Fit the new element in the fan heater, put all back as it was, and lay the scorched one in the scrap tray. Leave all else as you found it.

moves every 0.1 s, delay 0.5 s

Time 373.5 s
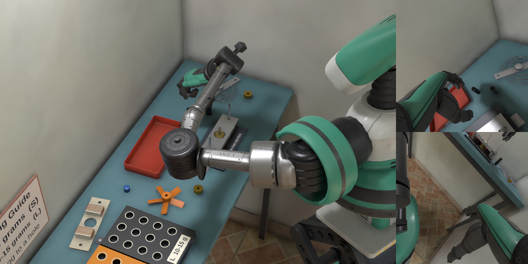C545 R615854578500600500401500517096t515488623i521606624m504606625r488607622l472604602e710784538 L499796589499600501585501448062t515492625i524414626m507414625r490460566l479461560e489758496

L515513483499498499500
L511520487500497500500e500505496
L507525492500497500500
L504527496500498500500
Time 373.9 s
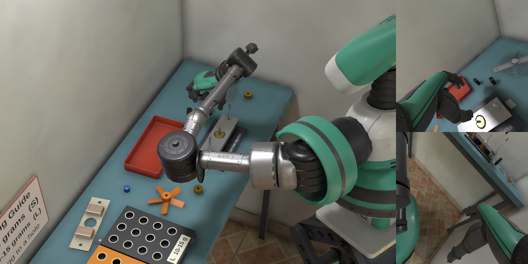C545 R615854578500600500401500517096t515488623i521606624m504606625r488607622l472604602e710784538 L507792580499600501587502451062t515492625i524414626m507414625r490460566l479461560e488757493

L502528498500498500500
L501526499500498500500
L500523500
L500518500t500495500i500503500m500504500
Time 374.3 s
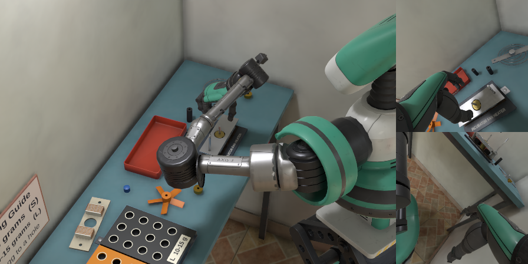C545 R615855578500600500401500517096t515488623i521606624m504606625r488607622l472604602e710784538 L513797573499600501589501455062t515492625i524414626m507414625r490460566l479461560e488759491

L500513500t500490500i500509500m500510500
L500508500t500488500i500511500m500512500
Lt500490500i500511500m500511500
Lt500490499i499502499m499503499r500500499l500500499
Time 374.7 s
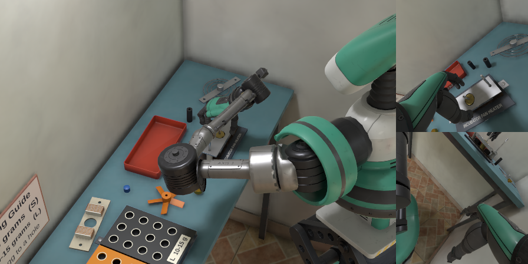C545 R615854578500600500401500517096t515488623i521606624m504606625r488607622l472604602e710784538 L514809571499600501591501458062t515492625i524414626m507414625r490460566l479461560e489764490

Lt502475495i499508498m499509497r500500497l501500497
Lt503462489i498514497m499515495
L500501500i499516497m499517495r500500497
Lt503462488i498520496m499520494r500500497l501500497
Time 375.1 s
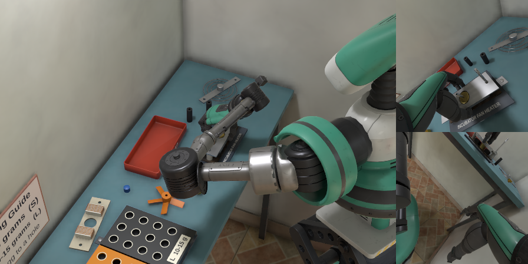C545 R615854578500600500401500517096t515488623i521606624m504606625r488607622l472604602e710784538 L514815572499600501591501458050t515486625i524421626m507421625r490460566l479461560e490767489

Lt503463489
Lm500521494r500500497
L500498500r500499497l500500498
L500492500
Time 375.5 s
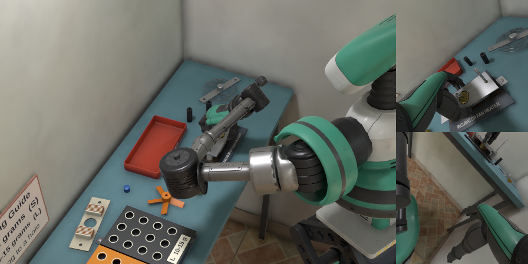C545 R615855578500600500401500517096t515488623i521606624m504606625r488607622l472604602e710784538 L514815572499600501591501458048t516484624i524421625m506421625r490460564l479461557e490767489

L500483500
L500474500m499520494r500499498l500499498e498488503
L500470500e498486504
L500468500e498487504
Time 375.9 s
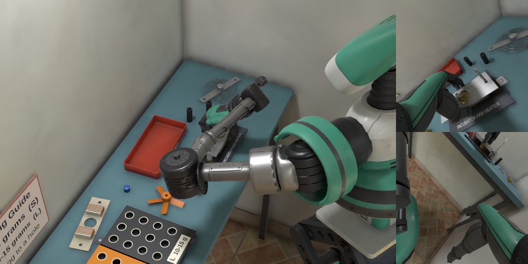C545 R615854578500600500401500517096t515488623i521606624m504606625r488607622l472604602e710784538 L514815572499600501591501458047t515484624i523421625m506421625r490460561l479461555e490767489

L500469500r499499499l500499499
L500469500
L498472503
L493479510r500498499l500499499
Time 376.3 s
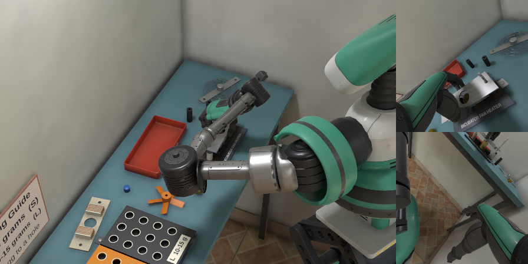C545 R615854578500600500401500517096t515488623i521606624m504606625r488607622l472604602e710784538 L514808572499600501591501458047t515484625i523421625m506421625r490459558l479461553e489764490

L487488520
L480498532
L475506541500500500500e506497521
L473511544e508498523
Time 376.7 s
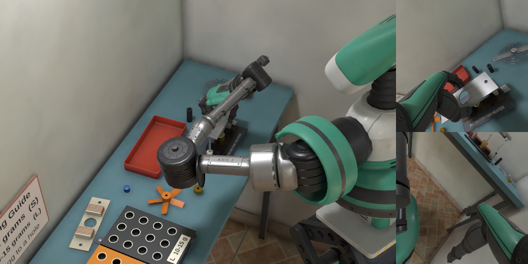C545 R615855578500600500401500517096t515488623i521606624m504606625r488607622l472604602e710784538 L514795572499600501591501458047t515484625i523421625m506421625r490458556l478459551e488759491

L472514543e510502524
L473517542e511503524
L474521541e513504526
L474523541e516504527
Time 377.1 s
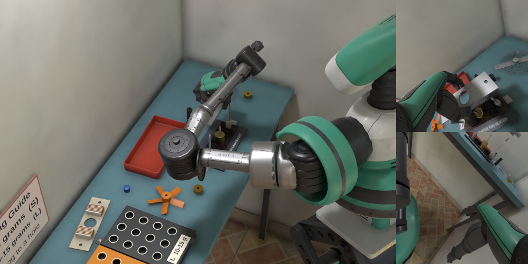C545 R615854578500600500401500517096t515488623i521606624m504606625r488607622l472604602e710784538 L509790580499600501591501458047t515484625i523421625m506421625r490457556l478458550e489757497

L475527539
L478532535
L483536527
L490537517
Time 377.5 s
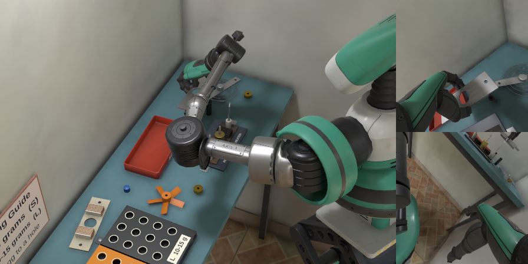C545 R615855578500600500401500517096t515488623i521606624m504606625r488607622l472604602e710784538 L497796599500600500591500458047t515484625i523421625m506421625r490457556l478458550e493757507

L495532508
L498522502
L499512500t501476495i499512499m500512497
L500508500t500496500i500502500m500502500
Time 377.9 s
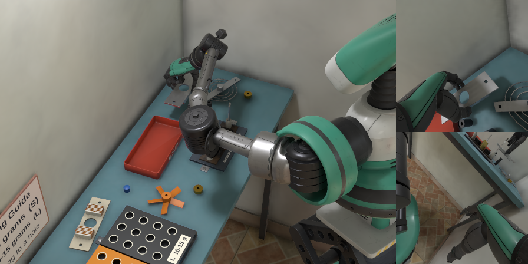C545 R615855578500600500401500517096t515488623i521606624m504606625r488607622l472604602e710784538 L486807616500600500591500458047t515484625i523421625m506421625r490457556l478458550e502760519

L501505500t500501500i500499500m500499500
L501502500t500501500i500499500m500499500
Lt500501500i500498500m500498500
Lt500502500i500497500m500498500
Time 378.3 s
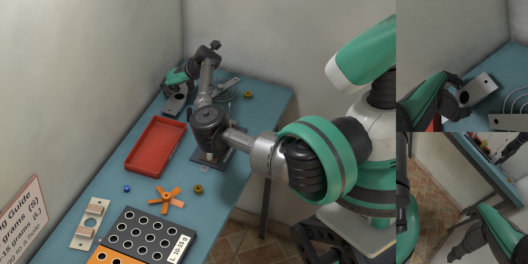C545 R615855578500600500401500517096t515488623i521606624m504606625r488607622l472604602e710784538 L483821620500600500591500458047t515484625i523421625m506421625r490457556l478458550e507765524

Lt500508500i500492500m500493500r500502502l500501502
Li500493500m500493500r500501504l500501503
Lt500505500i500497500m500496500r500502507l501502506
L500499499t500500499i500501500m500500499l501501503
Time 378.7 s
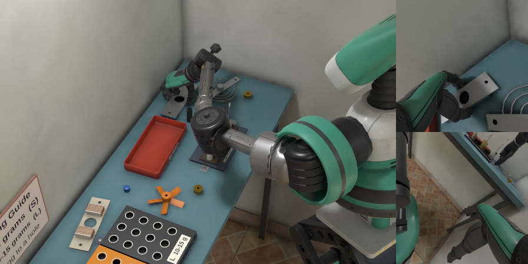C545 R615855578500600500401500517096t515488623i521606624m504606625r488607622l472604602e710784538 L483823621499600501591501458052t515487625i523419625m506420625r490457556l478458550e508766524

L500496499t500499500m500501500r500500504
L500492500t500499500m500501500r500500502l501501503
L500486500r500500502
L503479497t500495500i500504500m500504500r500501503l500501504e493489497
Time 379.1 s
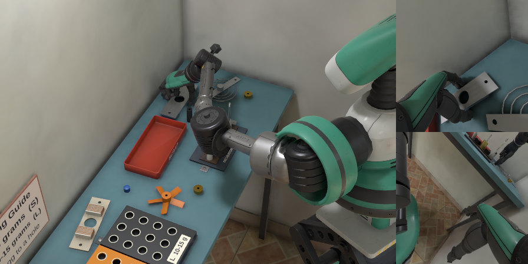C545 R615855578500600500401500517096t515488623i521606624m504606625r488607622l472604602e710784538 L483823621499600501591501458066t515493625i523412625m506413625r490458558l478459553e508766524

L510471491t500490500i500509500m500510500l500500502
L519466484t500489500i500511500m500512500
L527467476t500489500i500512500m500512500
L532468472t500490500i500512500m500512500
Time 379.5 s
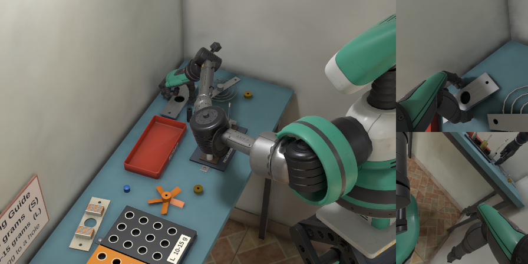C545 R615855578500600500401500517096t515488623i521606624m504606625r488607622l472604602e710784538 L483821620499600501591501458064t515493625i523414626m506414625r490459563l479461557e507765524

L534470471t500490500i500511500m500507500
L535472470t500492500i500506500m500505500e490491488
L537474469t500496500i500504500m500503500e492491490
L537477468t500499499e494494493
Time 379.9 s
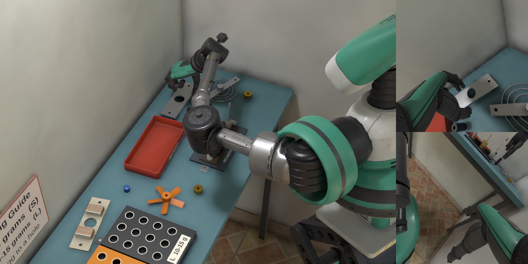C545 R615855578500600500401500517096t515488623i521606624m504606625r488607622l472604602e710784538 L489808615499600501591501458045t515483625i523423626m506424625r490460566l479461559e503761520

L537481468t500494498i500504499m500504499r500500499l500500499e496496495
L534490471t500499500i501500500m500501500r500501500l501500500e497493497
L525504479e498494498
L515520488i500498500r500500501l500500501e500503498
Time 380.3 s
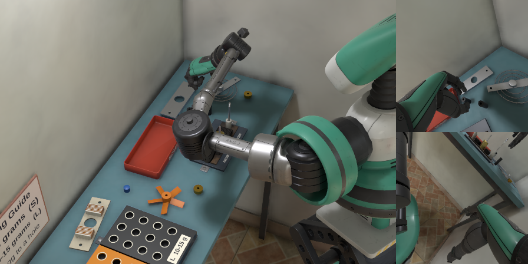C545 R615855578500600500401500517096t515488623i521606624m504606625r488607622l472604602e710784538 L504796603499600502591502458024t515473625i523434626m506433625r490460566l479461559e497758513

L506531495e501511498
L501537499499499499500e502515497
L500539500e502516497
L501535500500500500500
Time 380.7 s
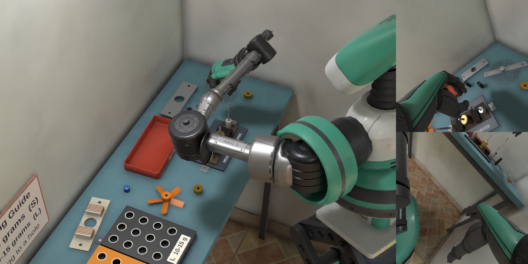C545 R615854578500600500401500517096t515488623i521606624m504606625r488607622l472604602e710784538 L519789590499600502591502458018t515470624i524437625m506436625r490460566l479461559e494756509

L501528500
L500519500t500494500i500504500m500505500
L500513500
L500509500t500494500i500504500m500505500
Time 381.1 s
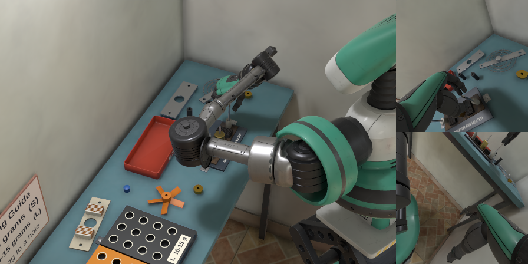C545 R615854578500600500401500517096t515488623i521606624m504606625r488607622l472604602e710784538 L521803588500600500591500459020t515471625i524435625m506436625r490460566l478461560e494759508

Lt500499500i500504500m500505500
Li500504500m500501500
Lt500495499i500501500m500501499
Lt501489497i499502499m500502498r500500498l501500498
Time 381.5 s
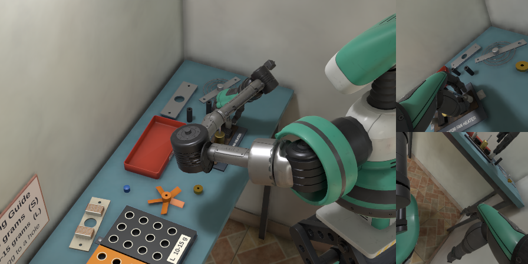C545 R615854578500600500401500517096t515488623i521606624m504606625r488607622l472604602e710784538 L522814588500600500591501459016t515469625i524437625m506438626r490460567l478461560e495764507

Lt502484495i499503498m500505497r500500497l501500497
Li499505498
Lt501486496i499506498m500506498r500500497l501500497
Lt501486495i499507498r500500497
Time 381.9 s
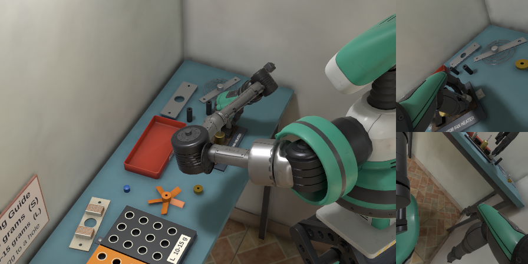C545 R615855578500600500401500517096t515488623i521606624m504606625r488607622l472604602e710784538 L522816588500600500591501458012t515468625i524441626m506442626r490460567l478461560e496765507

L499497500t501485495l501500497
L500492500r500500497
L500484500l500500498
L500474500m499506497r500500497l500500498
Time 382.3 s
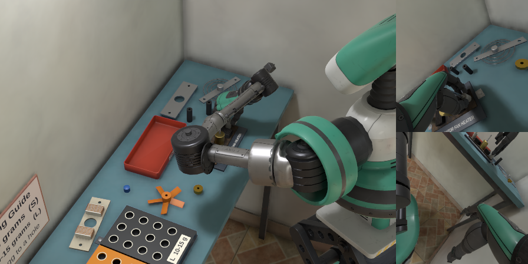C545 R615854578500600500401500517096t515488623i521606624m504606625r488607622l472604602e710784538 L522816588500600500591501458009t515465624i523440625m506442625r490460564l479461557e496765507

L500466500e497484503
L500463500e497482503
L499463500r499499498l500499499e498484503
L499463500e498479504
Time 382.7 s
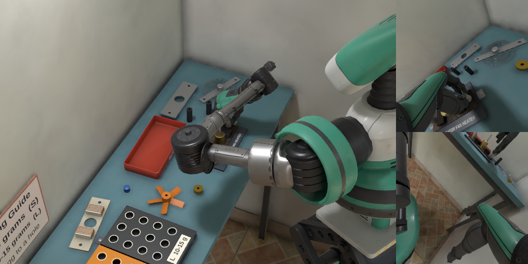C545 R615855578500600500401500517096t515488623i521606624m504606625r488607622l472604602e710784538 L522815588500600500591501459009t515466624i524440625m506442625r490460561l480461554e496765507

L501468502e498473505
L503479508e502474509
L507494518t500487496m500505498r500498499l500499499e508483516
L512511529t500490497i499505498m501504499e515497525
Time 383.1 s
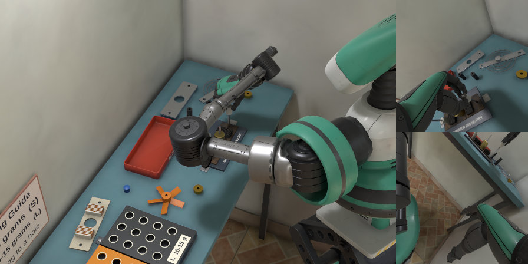C545 R615854578500600500401500517096t515488623i521606624m504606625r488607622l472604602e710784538 L522799588499600501591501458009t515465624i524440625m506442625r491460558l479461552e494759508

L514526535e519509528
L514536534t500489497i499506498m500505498r500499499l500499500e521515527
L512541530t500487496i499507498m500506497e521517522
L510545523t500486496m499507497e518520516
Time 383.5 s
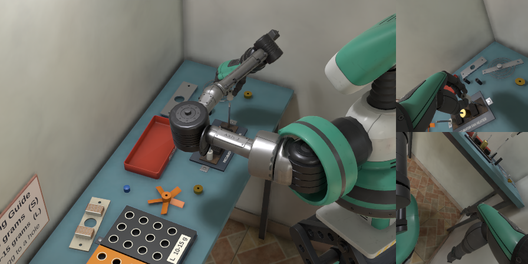C545 R615854578500600500401500517096t515488623i521606624m504606625r488607622l472604602e710784538 L522788590499600501591501459008t516465624i524440625m506442625r490460557l479460552e494749511

L507542515t500486495e514519510
L503534507e508515505
L501522502t500492497i499504498m500504498
L501515500t500499500i500501500m501501500
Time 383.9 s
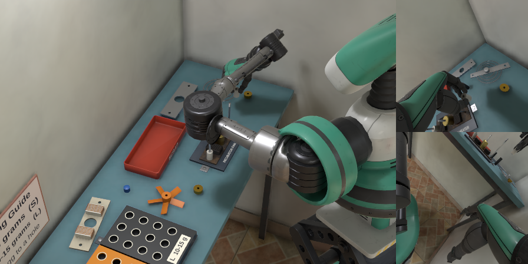C545 R615855578500600500401500517096t515488623i521606624m504606625r488607622l472604602e710784538 L528800605500600499591500458009t516465624i524440625m506442625r490458556l478459551e502751522

L500508500t500501500i500499500m501499500
L500503500t500502500i500498500m500498500
Lt500502500i500498500m500498500
Lt500502500i500497500m500497500
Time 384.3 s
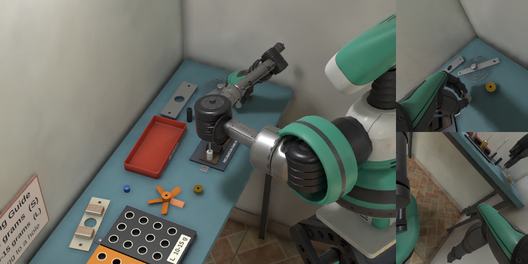C545 R615855578500600500401500517096t515488623i521606624m504606625r488607622l472604602e710784538 L530816610500600500591500459008t516464624i524440625m506442625r490457556l478458551e508758527

Lt500503500i500497500m500496500
Lt500503500r500501502l500501502
Li499500500r500501503l500501503
Lr500502507l501502506
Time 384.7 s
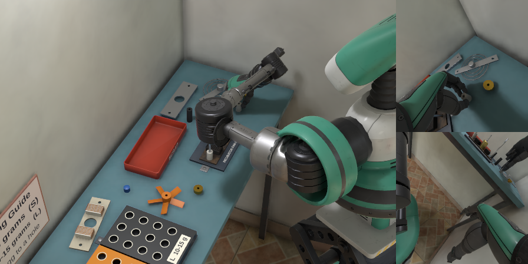C545 R615854578500600500401500517096t515488623i521606624m504606625r488607622l472604602e710784538 L531819610500600500591500458013t516467625i524438625m506440625r490457556l478458551e509760528

L500497500r500500505l501501504
L500492500t499500500r500501503
L500487500r500500502l500500502
L499478499r500500502
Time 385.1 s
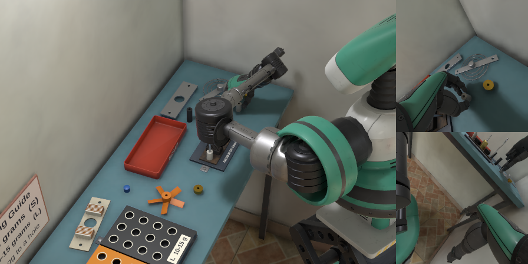C545 R615855578500600500401500517096t515488623i521606624m504606625r488607622l472604602e710784538 L531819610500600500591500458019t516470625i524435625m506436625r490458557l478459552e509760528

L499464496r500500502
L496454490r500500502l500500502e489479493
L491455480e483478485
L487461469r500500502e478483477
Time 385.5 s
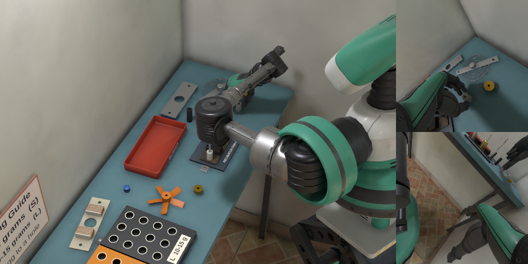C545 R615855578500600500401500517096t515488623i521606624m504606625r488607622l472604602e710784538 L531817610500600500591501458019t515470625i523436625m506436625r490459562l478460556e509760528

L483471460l501501501e475488469
L480479455
L479485453
L479491451
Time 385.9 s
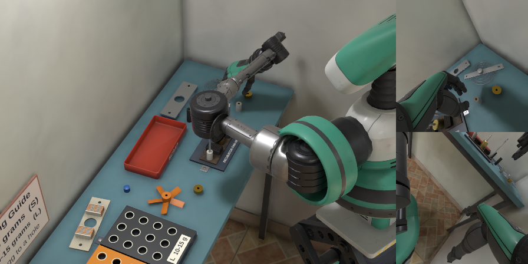C545 R615855578500600500401500517096t515488623i521606624m504606625r488607622l472604602e710784538 L529801607499600501591501458019t515470625i523436625m506436625r490459565l478460559e506754526

L478496450
L478500450e484497447
L479503451
L481508455
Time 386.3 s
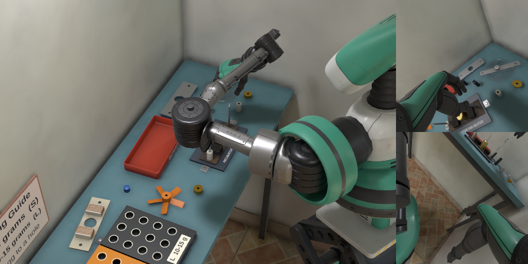C545 R615855578500600500401500517096t515488623i521606624m504606625r488607622l472604602e710784538 L522789590499600501591501458019t515470625i523436625m506436625r490459566l479461560e495748513

L485514465
L490522477
L495530490
L498536498
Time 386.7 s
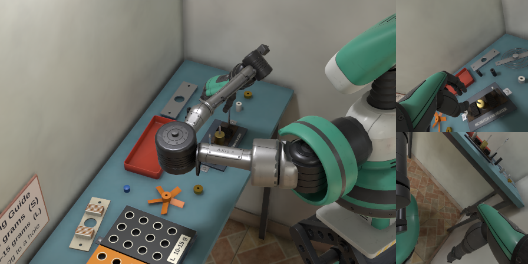C545 R615855578500600500401500517096t515488623i521606624m504606625r488607622l472604602e710784538 L512788568499600501591501458019t515470625i523436625m506436625r490459566l479461560e487747491

L500538500
L500536500e501509501
L500528500
L501520500t500495500i500504500m500505500
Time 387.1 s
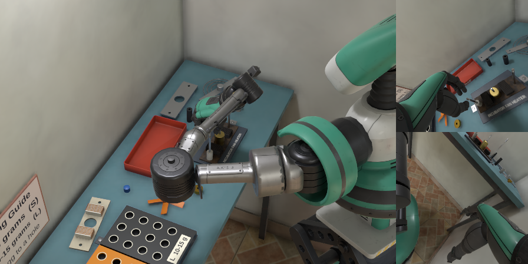C545 R615854578500600500401500517096t515488623i521606624m504606625r488607622l472604602e710784538 L507795555499600501591501458019t515470625i523436625m506436625r490459566l479461560e485749472

L501514500
L500508500t500495500i500505500m500505500
Lt501500500i500505500m500506500
Li500499500m500506500
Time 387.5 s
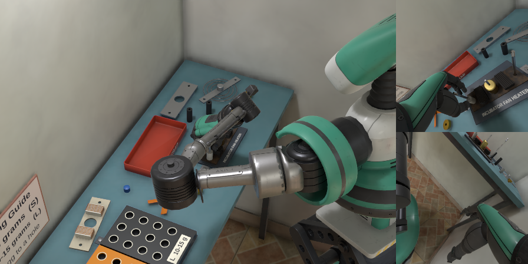C545 R615854578500600500401500517096t515488623i521606624m504606625r488607622l472604602e710784538 L507811555499600500591501458019t515470625i523436625m506436625r490459566l479461560e486754471

Lt501496499i500501499m500501499
Lt500489497i499503499m500501498r500500499l500500499
Lt500485496i499506499m500502498r500500497l501500497
L500500500t500488496m500504498
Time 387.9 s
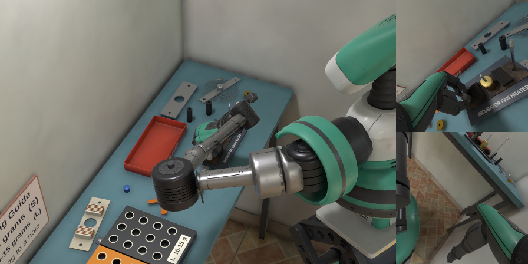C545 R615855578500600500401500517096t515488623i521606624m504606625r488607622l472604602e710784538 L507816555499600500591501458012t514467625i524440626m506441626r490459566l479461560e486756472

Li499506498r500500497
Lr500500497l501500497
L500498500t501488497
L500492500r500500497
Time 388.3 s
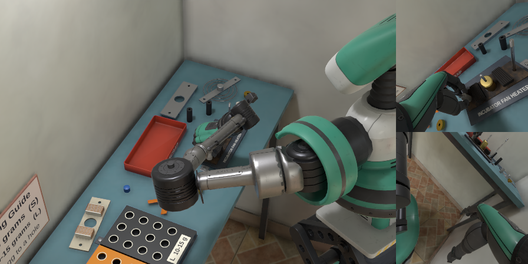C545 R615855578500600500401500517096t515488623i521606624m504606625r488607622l472604602e710784538 L507816555499600500591501458011t515467625i524440625m506442625r490459566l479461560e486756472

L500484500i499506498r500500497l500500498
L500473500t501487496m500505498l500500498
L500466500r500499497l500500498
L500463500t502486496i499507498l500499498
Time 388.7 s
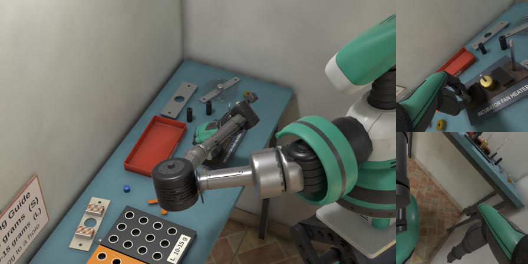C545 R615855578500600500401500517096t515488623i521606624m504606625r488607622l472604602e710784538 L507816555499600500591501458009t514466624i524441625m506442625r490460562l480461556e486756472

L500463500t502485495i499508497m499506497e498485500
L500464500r499499499
L498470499r499499499l500499499
L495482495
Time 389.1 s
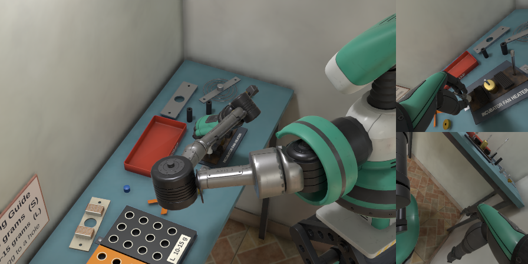C545 R615854578500600500401500517096t515488623i521606624m504606625r488607622l472604602e710784538 L507810555499600501591501458009t514466625i524440626m506442625r491460559l479461554e486754471

L490498491
L483515486r500499499l500499500
L479528481
L478535480
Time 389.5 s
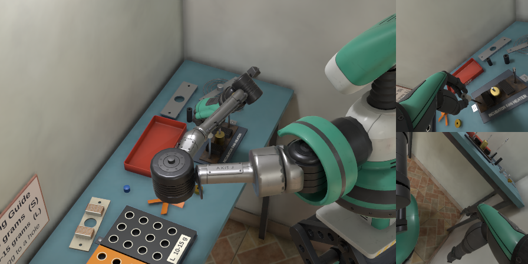C545 R615855578500600500401500517096t515488623i521606624m504606625r488607622l472604602e710784538 L507792555499600501591501458008t515465624i524441625m506443625r490459557l479460552e485749471

L479539481
L482541484
L487538488500500500500
L492529493
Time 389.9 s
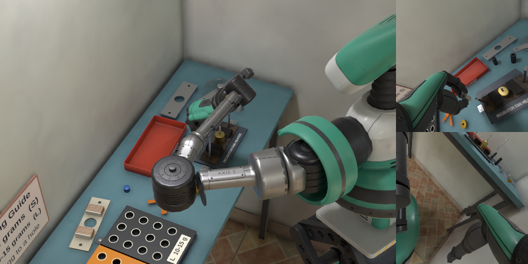C545 R615855578500600500401500517096t515488623i521606624m504606625r488607622l472604602e710784538 L501794550499600500591501458008t515465624i524441625m506443625r490458556l478459551e486748465

L496520497t500492498i499505499m500503499
L499514498t500499500i500501500m500501500
L500508499t500501500i500499500m500499500
L500503500t500501500i500498500m500498500
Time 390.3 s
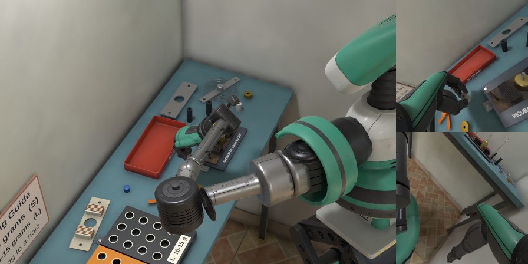C545 R615854578500600500401500517096t515488623i521606624m504606625r488607622l472604602e710784538 L493811543500600500591500458008t515465624i524441625m506443625r490457556l478459551e489750452

Lt500501500i500498500m500498500
Lt500502500i500497500m500497500
Lt500504500i500496500m500496500
Li500498500r500500501
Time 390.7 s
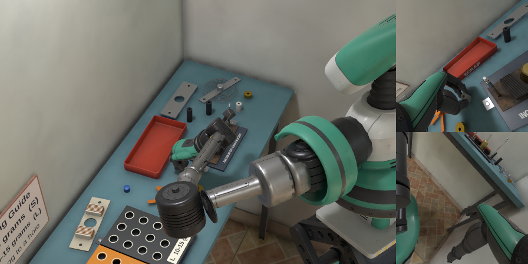C545 R615854578500600500401500517096t515488623i521606624m504606625r488607622l472604602e710784538 L491819541499600500591500458010t515466625i525440626m506442625r490457556l478459551e490752450

Li499499500r500502503l500501504
L501498500m500499500r500502506l500501503
L500495500r500501504l501502506
L500491500l501501504
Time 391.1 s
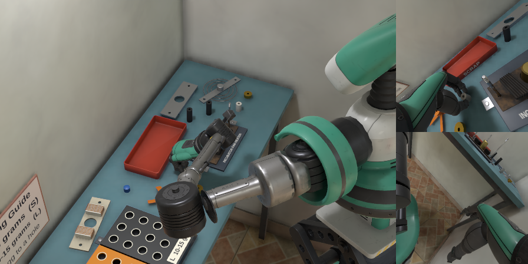C545 R615855578500600500401500517096t515488623i521606624m504606625r488607622l472604602e710784538 L491820541499600500591501458014t515468625i525438626m506439625r490457556l478459551e490752450

L500486500r500500502l500500503
L500483500l500500502
L500486500r500500502
L500491500r500500502
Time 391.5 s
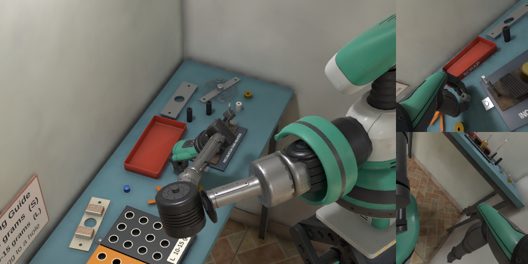C545 R615854578500600500401500517096t515488623i521606624m504606625r488607622l472604602e710784538 L491819541499600500591501458020t515471625i524436626m506436625r490459560l478460554e490752451

Lr500500502l501500501
Lr500500502
hold
Lr500501501
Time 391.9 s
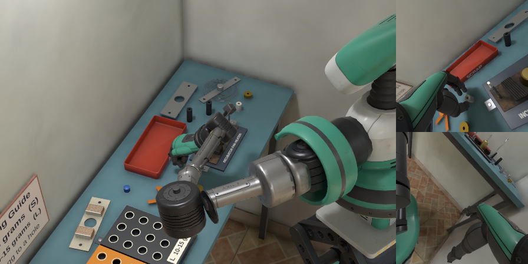C545 R615854578500600500401500517096t515488623i521606624m504606625r488607622l472604602e710784538 L491813541499600500591501458020t515471625i524436626m506436625r490459563l478460558e490751450

Li500498500m500499500
Lt500512502i501484501m500491501r500501504l500501501
Lt498536499i500461496m500470499r499495523l501503509
Lt498552491i499446487m499451493r495464546l497487536
Lt498552482i497453483m498449486r494422539l493448543
Lt502535481i497470484m498461483r495420519l487417517
